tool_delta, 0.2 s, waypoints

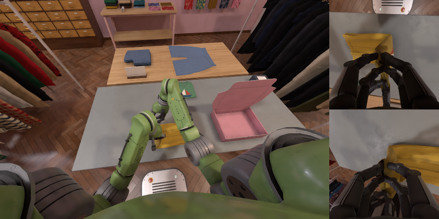R -60 605 329, -35 92 -21, 92 37 12, 0, tips 18 -2 146, 18 14 145, -18 4 147, -18 -4 147. L -49 603 228, 10 98 19, -98 12 -13, 0, tips 19 -3 145, 18 -19 145, -18 -4 148, -18 4 147. Base. Camera 766, 0 83 56, 100 0 0

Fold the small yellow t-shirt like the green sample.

R500507499501500500500t500532475i500453465m500451455r500548456 L501493503500500500499t500469475i500546470m500549454r500453457 B500500500
